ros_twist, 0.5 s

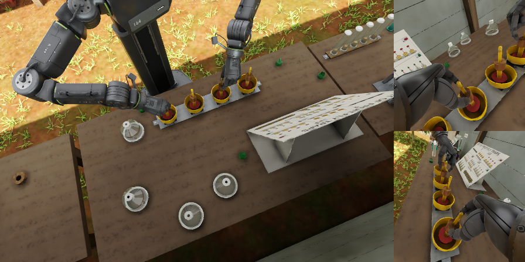R 432 -190 115, -18 25 -95, 80 60 0, 19, tips 13 16 105, 13 57 106, 6 37 55, -8 35 49, -18 35 44. L 512 51 118, -16 -27 -95, -83 55 -2, 19, tips 12 -17 105, 12 -59 106, 6 -38 54, -9 -35 48, -18 -35 44. Base. Camera 866 -303 841, -34 18 -92, 64 77 -8

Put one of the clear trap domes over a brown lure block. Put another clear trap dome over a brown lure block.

right_twist: {linear: {x: 0.100, y: -0.035, z: 0.008}, angular: {x: 0.00, y: 0.01, z: 0.23}}
right_gripper: {position: 0.035}
right_thumb: {thumb_x: -0.001, thumb_y: -0.012, thumb_z: 0.000}
right_index: {index_x: 0.000, index_y: 0.019, index_z: -0.001}
right_middle: {middle_x: 0.000, middle_y: -0.001, middle_z: 0.014}
right_ring: {ring_x: 0.000, ring_y: -0.001, ring_z: 0.009}
right_little: {little_x: 0.000, little_y: -0.004, little_z: 0.008}
left_twist: {linear: {x: 0.159, y: 0.086, z: 0.043}, angular: {x: 0.14, y: -0.08, z: 0.08}}
left_gripper: {position: 0.034}
left_thumb: {thumb_x: 0.000, thumb_y: 0.014, thumb_z: 0.000}
left_index: {index_x: 0.000, index_y: -0.017, index_z: -0.002}
left_middle: {middle_x: 0.000, middle_y: 0.001, middle_z: 0.015}
left_ring: {ring_x: 0.000, ring_y: 0.002, ring_z: 0.011}
left_little: {little_x: -0.002, little_y: 0.000, little_z: 0.006}
cmd_vel: {linear: {x: 0.000, y: 0.000}, angular: {z: 0.000}}
